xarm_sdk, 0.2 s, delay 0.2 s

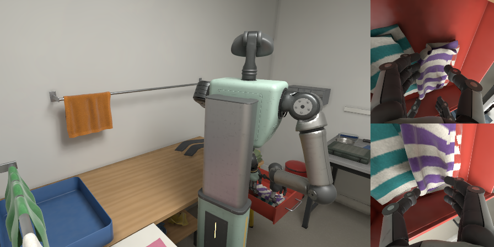R 370 -123 723, 40 -5 -92, 90 -20 40, 49, tips 0 -34 145, 23 33 147, 0 33 147, -23 33 147. L 397 17 723, 38 -11 -92, 90 -17 40, 50, tips 0 35 145, 23 -33 146, 0 -33 147, -23 -33 147. Base. Camera -907 -389 1550, 76 58 -30, 61 -79 1
right.set_servo_cartesian([370.1, -122.9, 722.5, 156.5, -1.7, 78.2])
right.set_gripper_position(332)
right.move_thumb(0.0, -34.3, 144.8)
right.move_index(23.0, 32.6, 146.8)
right.move_middle(0.0, 32.6, 146.6)
right.move_ring(-23.0, 32.6, 146.7)
left.set_servo_cartesian([397.1, 17.4, 722.5, 156.6, 2.2, 78.5])
left.set_gripper_position(335)
left.move_thumb(0.0, 34.6, 144.8)
left.move_index(23.0, -32.7, 146.4)
left.move_middle(0.0, -32.9, 146.6)
left.move_ring(-23.0, -33.1, 146.7)
base.move(0.0, 0.0, 0.0)

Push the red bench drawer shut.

right.set_servo_cartesian([360.7, -121.3, 734.5, 158.7, -1.7, 78.0])
right.set_gripper_position(464)
right.move_thumb(0.0, -45.4, 144.8)
right.move_index(23.0, 44.0, 146.8)
right.move_middle(0.0, 44.0, 146.5)
right.move_ring(-23.0, 44.0, 146.7)
left.set_servo_cartesian([387.4, 18.7, 733.5, 158.8, 2.3, 78.5])
left.set_gripper_position(467)
left.move_thumb(0.0, 45.9, 144.8)
left.move_index(23.0, -43.6, 146.4)
left.move_middle(0.0, -43.5, 146.6)
left.move_ring(-23.0, -44.3, 146.7)
